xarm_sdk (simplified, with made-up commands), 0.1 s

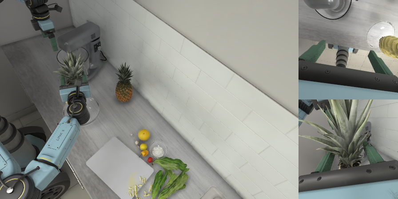R 397 -212 1127, 33 94 -4, 94 -33 -1, 73. L 398 15 1163, 0 0 -100, 0 -100 0, 110. Camera 216 -851 1763, 46 43 -78, 77 -62 12
right.set_servo_cartesian([397.2, -212.3, 1127.4, -170.4, -87.6, 61.0])
right.set_gripper_position(565)
left.set_servo_cartesian([397.7, 15.3, 1163.3, 180.0, 0.0, 0.0])
left.set_gripper_position(850)

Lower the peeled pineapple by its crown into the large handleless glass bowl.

right.set_servo_cartesian([395.4, -205.1, 1128.8, -171.4, -87.5, 62.9])
right.set_gripper_position(530)
left.set_servo_cartesian([396.7, 15.6, 1163.7, 179.9, 0.0, 0.0])
